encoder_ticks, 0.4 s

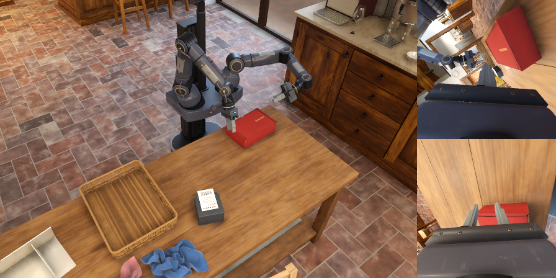R joints -41 24 -29 112 -35 35 -44, 484 -159 877, 40 -11 -91, -91 11 -41, 38. L joints 59 67 80 84 -12 78 -29, 474 169 918, -16 -95 -28, 59 14 -80, 0. Torso joints 398. Base. Camera 1478 -1025 2112, -58 41 -71, 58 81 0
1577,2316,1717,3321,1650,2445,1550,38,2724,2815,2961,3006,1909,2933,1716,0,398,0,0,2048

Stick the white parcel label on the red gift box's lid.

1568,2361,1486,3345,1446,2174,1694,38,2588,2816,2977,2893,1784,3050,1513,0,397,0,0,2048
